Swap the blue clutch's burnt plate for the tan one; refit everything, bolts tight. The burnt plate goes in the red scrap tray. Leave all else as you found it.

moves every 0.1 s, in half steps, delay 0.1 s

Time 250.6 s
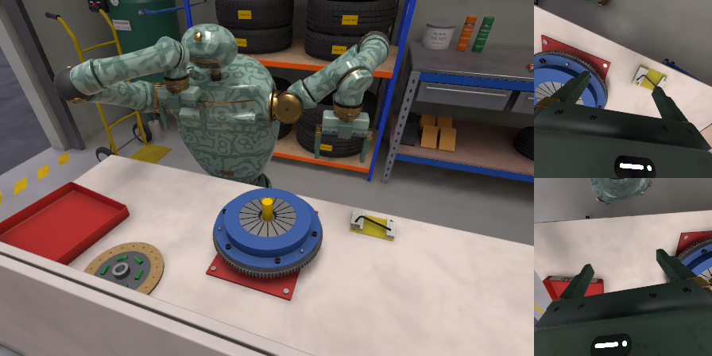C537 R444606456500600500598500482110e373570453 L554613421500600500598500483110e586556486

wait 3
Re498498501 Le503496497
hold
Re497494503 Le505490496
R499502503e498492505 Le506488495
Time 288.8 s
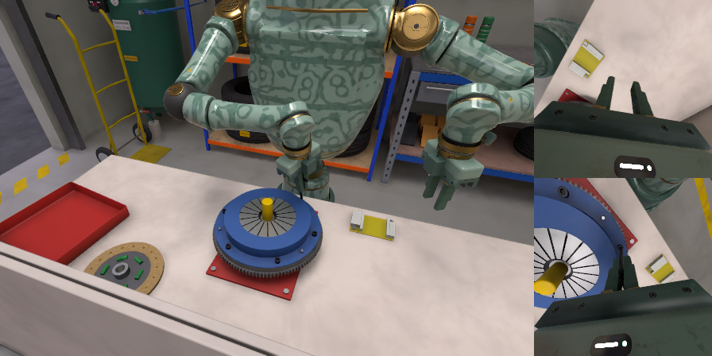C537 R529627408516598514575479563005e453572427 L596610373501600500518500402030e658563409

R494504496499500503500
R497504497491502510500
R504502505484500518500
R508502508482500523500
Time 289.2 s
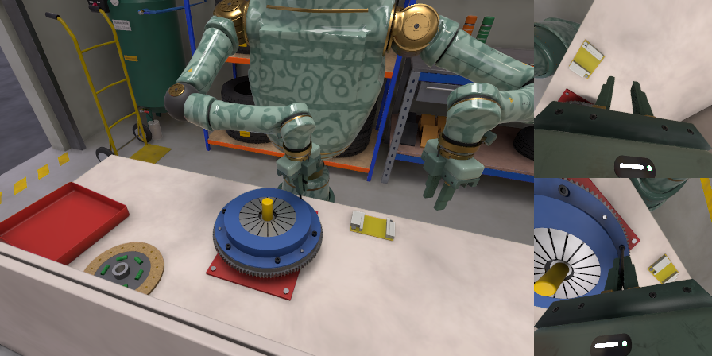C537 R529627408512599510576484563005e453572427 L596610373501600500518500402030e658563409

R508502508483496521500
R505500506490484513500e522496490
R504498505497470503500
R502498504500462500500
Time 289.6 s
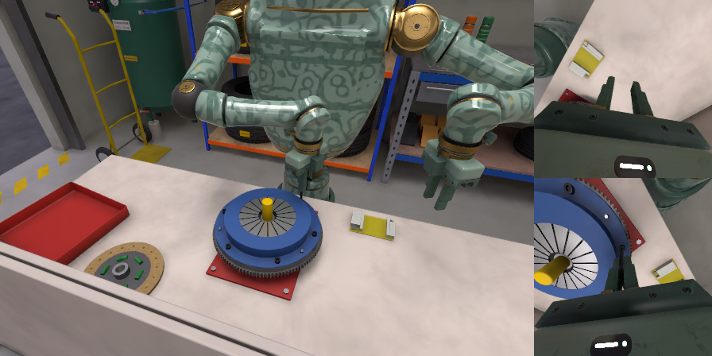C537 R531628409500600500571500570005e459569423 L596610373500600500518500402030e658563409

R502500504500460500500
R502500504500460500500
R502500504500464500500
R499500503500478500500
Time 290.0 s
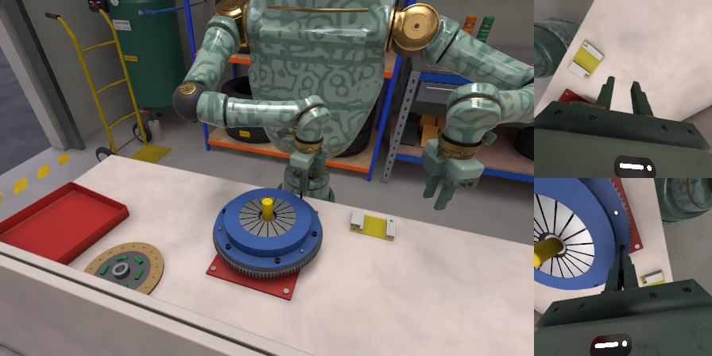C537 R531628409500600500548500588005e460570424 L596610373500600500518500402030e658563409

R499500503500492500500
hold
hold
R501500502500472500500
R500502504500444500500e502514505
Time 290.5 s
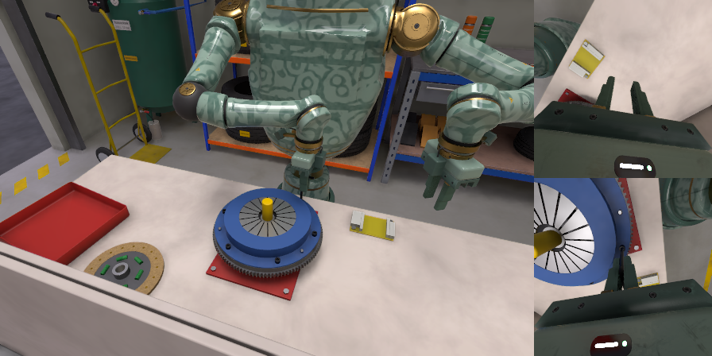C537 R531628410500600500542500591005e460571424 L596610373500600500518500402030e658563409

R501502506500424500500
R501500506500420500500
R500498504503450501500e502510504
R501492502503490501500
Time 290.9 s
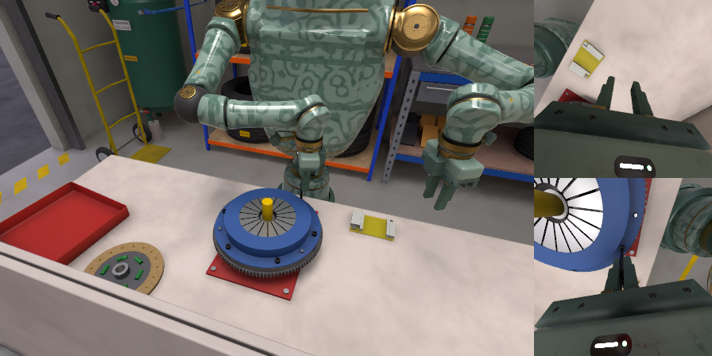C537 R531628410500600500494500600005e460573425 L596610373500600500518500402030e658563409

R500472500
R496454502500508500500
R474454505499528498500
R450464507500552500500
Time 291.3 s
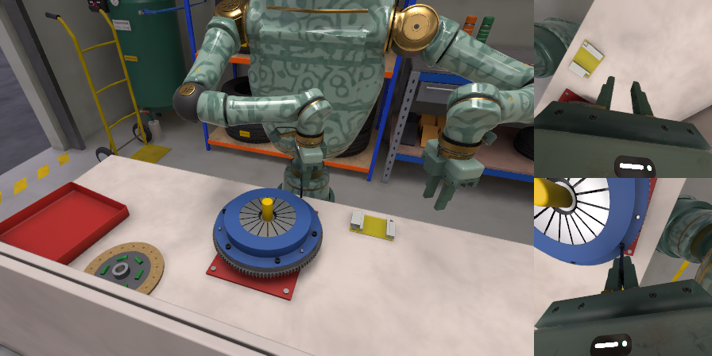C537 R531623411500600500490500600005e460570423 L596610373500600500518500402030e658563409

R432480509500570500500
R422494513500578500500e430478529
R421500514500582500500e429488538
R424502512503578501500
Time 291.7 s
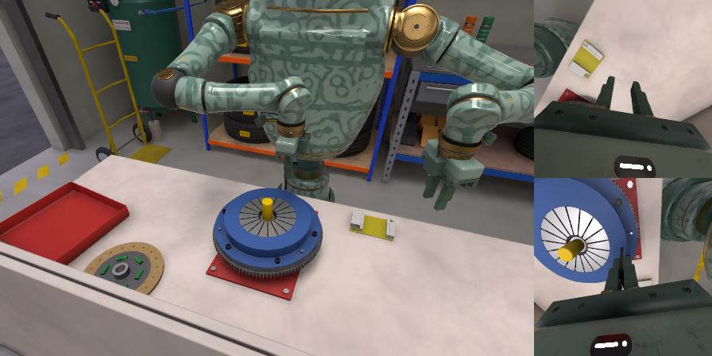C537 R518618412500600500537500593005e446563426 L596610373500600500518500402030e658563409

R441502509503562501500
R459500505500542500500
R479500503500522500500
hold
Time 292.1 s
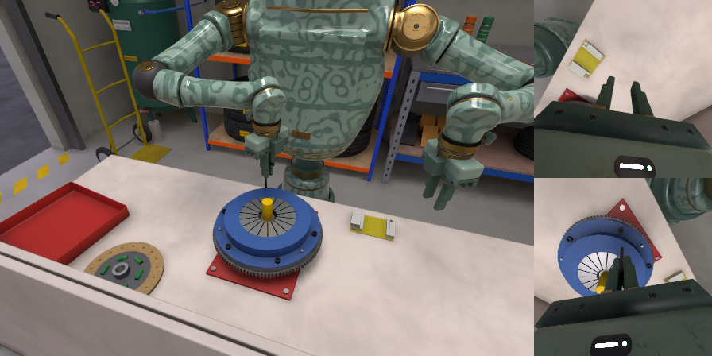C537 R505619414500600500574500567005e435560433 L596610373500600500518500402030e658563409

hold
hold
R489502516507500490500
R479508531514500483500
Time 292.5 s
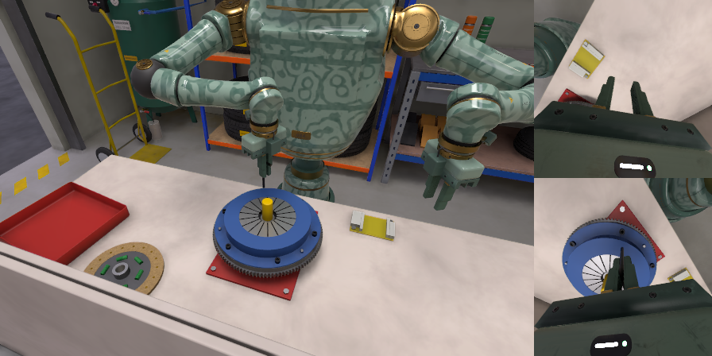C537 R504619414500600501577500564005e434560433 L596610373500600500518500402030e658563409

R477530528517500479500
R483546516515500480500
R492540506510500487500
R498524501
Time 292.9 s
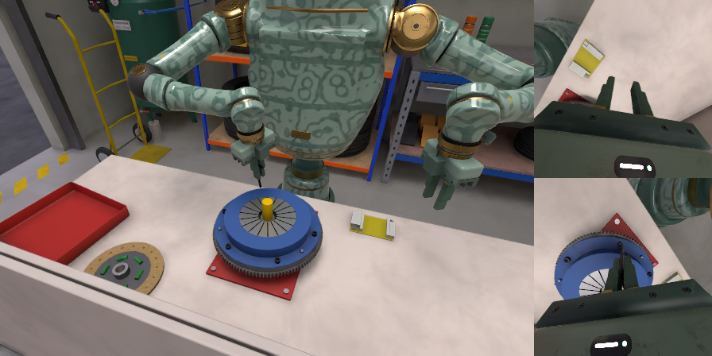C537 R500624419514598512575482563005e427566443 L596610373500600500518500402030e658563409

R497510497
R493504494499500503500
R497504497491500510500
R504502505485500520500
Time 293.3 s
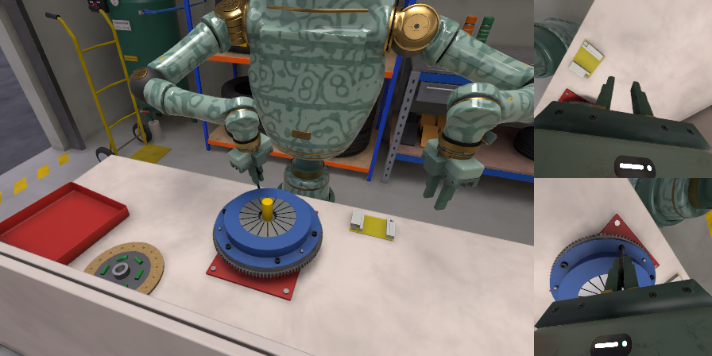C537 R499627418516598513575479563005e427568445 L596610373500600500518500402030e658563409

R508502508480500524500
R508502508483496521500
R505500506490484511500
R503498503497470503500e508506494
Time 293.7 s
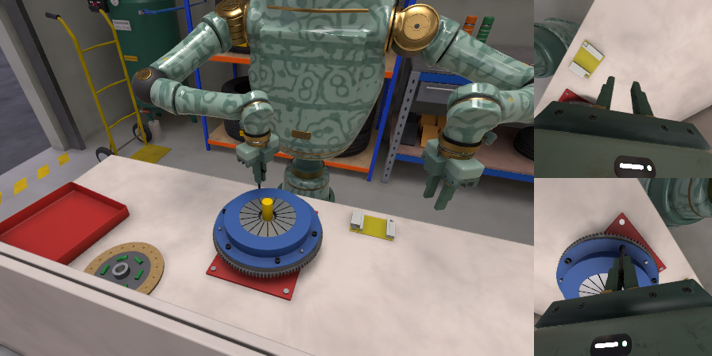C537 R501628419501600501576498565005e431567440 L596610373500600500518500402030e658563409

R502498504501462502500
R502498504500460500500
R502498504500460500500
R502498504500462500500
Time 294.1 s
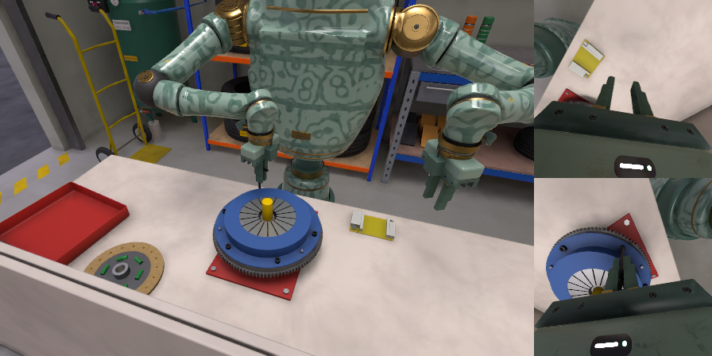C537 R501628420500600500557500582005e431568440 L596610373500600500518500402030e658563409

R501498502500476500500
hold
hold
hold
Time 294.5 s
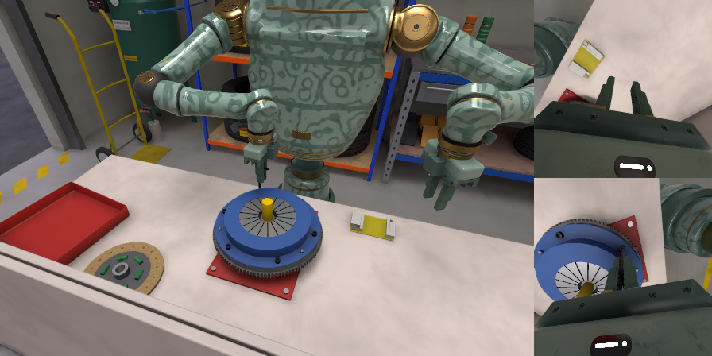C537 R502628420500600500542500591005e432568440 L596610373501600500518500402030e658563409

hold
R501502502500474500500
R500502504500444500500e502510505
R501502506500422500500
R501500506500420500500
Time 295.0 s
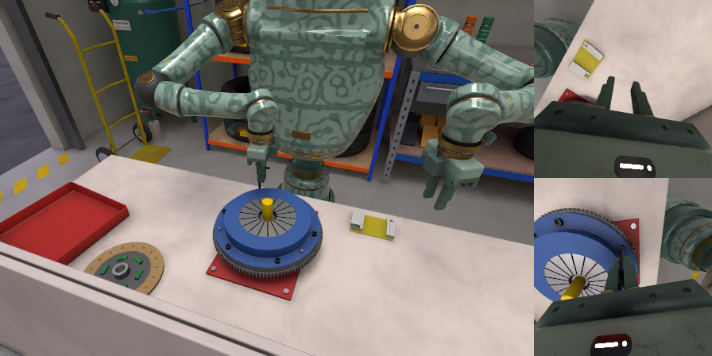C537 R502628420500600500516500599005e432569440 L596610373500600500518500402030e658563409

R500498504500452500500
R501492502500490500500
R500472500
R498456496500508500500
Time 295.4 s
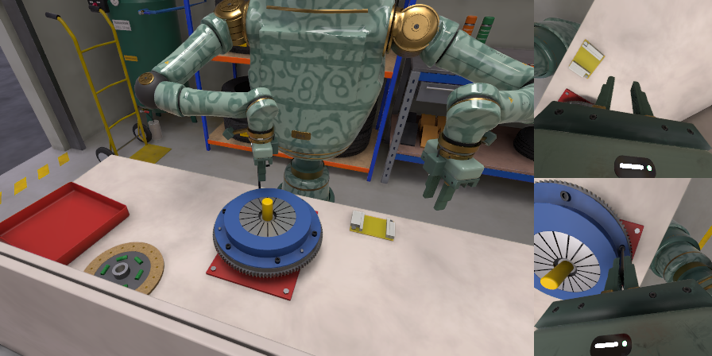C537 R502627421500600500489500599005e431569440 L596610373501600500518500402030e658563409

R483454481500528500500
R468464462500552500500e482466504
R455480448500570500500e481476511
R448494442500578500500
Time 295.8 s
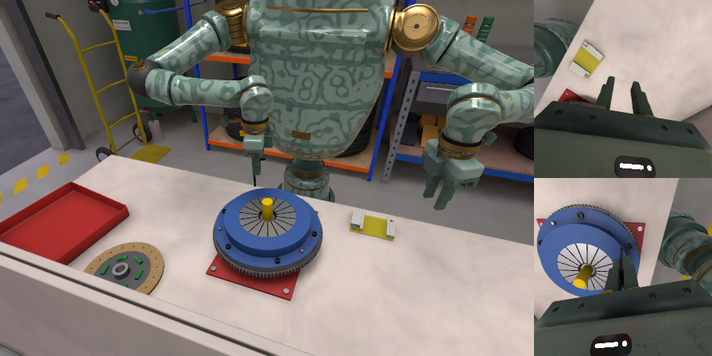C537 R497619415500600500515500599005e429562439 L596610373501600500518500402030e658563409

R447502440500582500500
R451502443500578500500
R461500456498562501500
R471500469498542501500
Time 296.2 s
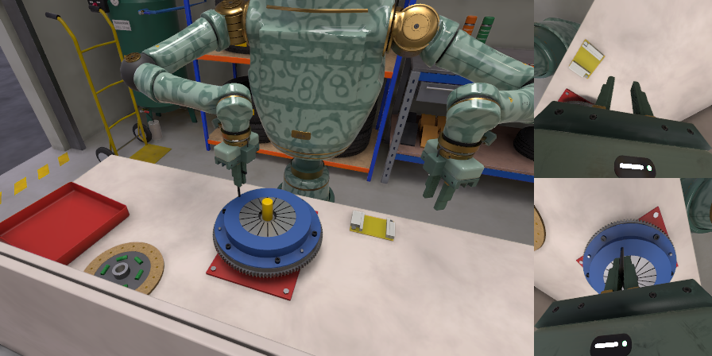C537 R487619403500600501567500575005e426558441 L596610373500600500518500402030e658563409

R485500485498522501500
hold
hold
hold
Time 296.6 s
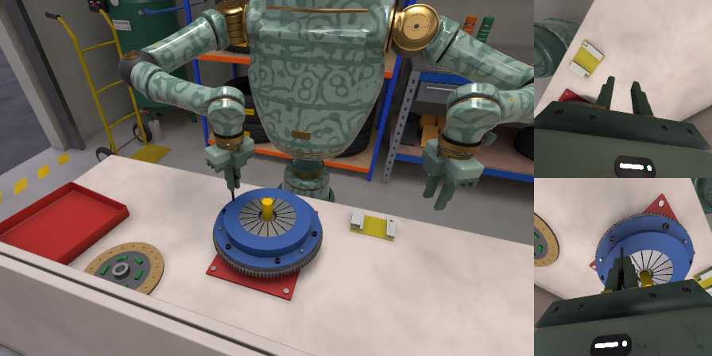C537 R484619400499600500577501564005e425557442 L596610373501600500518500402030e658563409

hold
R479500496509500490500
R458506495517500479500
R456528494518500477500
R470548496515500480500
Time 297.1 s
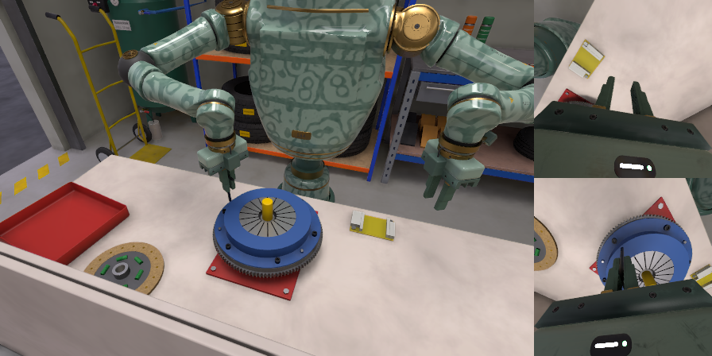C537 R480619399507600506576491564005e422558445 L596610373500600500518500402030e658563409

R486542498510500489500
R495522498
R496508495
R494504496497500503500
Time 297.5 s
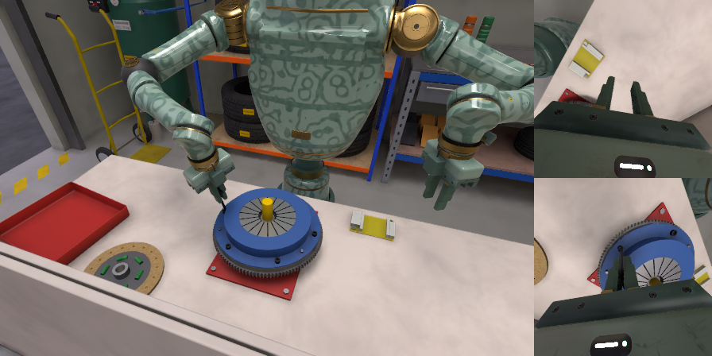C537 R476627398516598515575478563005e422563447 L596610373500600500518500402030e658563409

R498504501491500510500
R504502505484500518500
R508500508482500523500
R509500509483498521500
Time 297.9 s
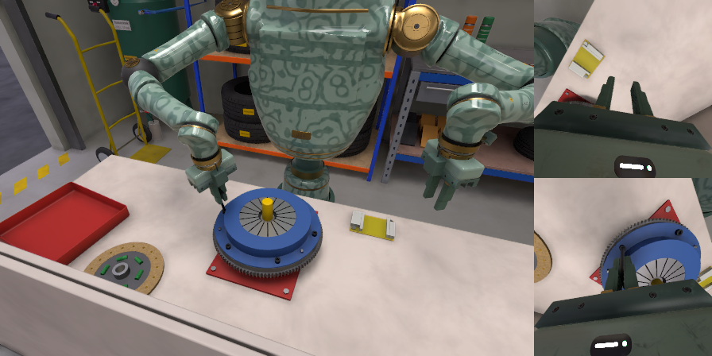C537 R476628398510599508576487564005e422563447 L596610373500600500518500402030e658563409

R506502508490484513500
R502500505497470503500
R502500504500462500500
R502500504500460500500
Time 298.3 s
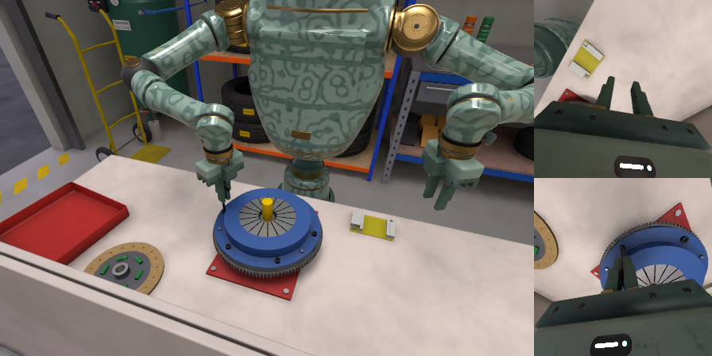C537 R477628399500600500569500572005e423562447 L596610373500600500518500402030e658563409

R502500504501460502500
R502500504503462501500e502510504
R499500503502476499500
R499500503
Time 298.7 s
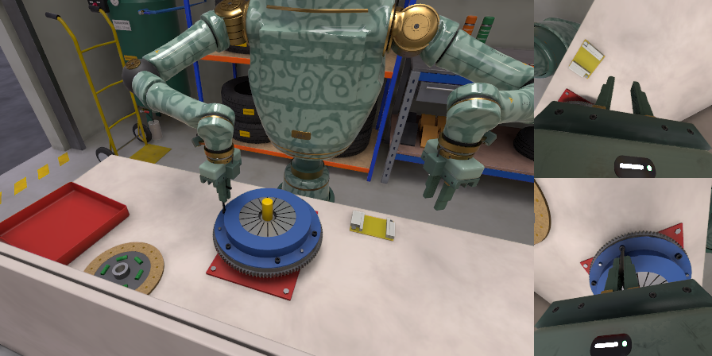C537 R478628400500600500545500589005e423564447 L596610373501600500518500402030e658563409

hold
hold
R501500502501474502500 L477496503501504506500
R500502504500444500500 L451494509504510514500
